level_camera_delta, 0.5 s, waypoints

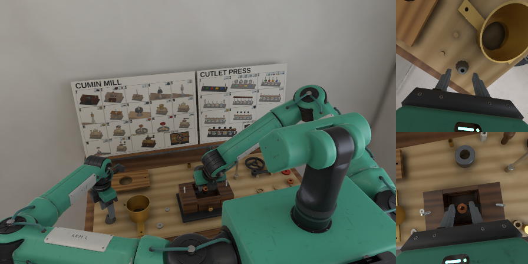R 33 832 878, -12 90 41, 96 0 27, 35. L -335 866 786, 1 100 -2, 69 -2 -72, 52. Camera 932, 0 55 84, 100 0 0

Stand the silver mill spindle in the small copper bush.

R525455518494500499497 L500500500
